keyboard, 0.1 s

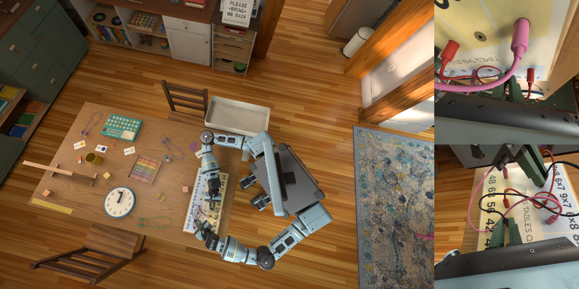R 11 1346 22, -6 71 -70, -100 -1 7, 11. L -91 1345 -68, -51 72 48, -69 0 -73, 12. Base. Camera 1417, 3 94 34, 100 -4 0

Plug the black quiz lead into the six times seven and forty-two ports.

R> f2 x11 L> f4 x12
